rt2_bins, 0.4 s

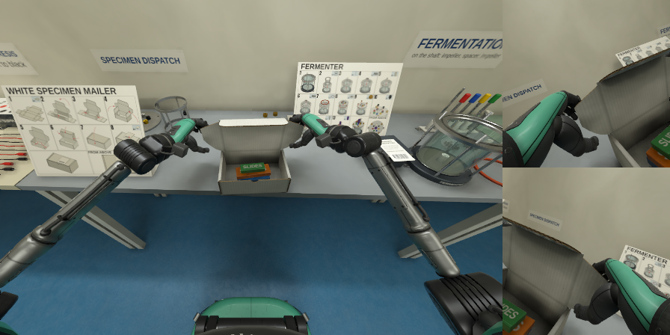R 598 -132 953, 39 48 -78, 83 19 53, 47, tips 15 15 124, 21 77 125, 4 78 125, -12 79 122, -27 80 109. L 575 143 954, 46 -43 -78, -84 8 -54, 47, tips 15 -16 124, 21 -78 125, 4 -78 125, -13 -79 121, -27 -80 110. Base. Head 0 40. Camera 139 0 1294, 68 0 -73, 0 -100 0

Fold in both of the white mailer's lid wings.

0 129 121 139 169 168 122 130 128 128 128 128 129 128 128 128 128 128 128 128 128 128 128 129 129 140 83 163 132 129 128 128 128 128 128 128 128 128 128 128 128 128 128 128 128 128 128 128 128 128
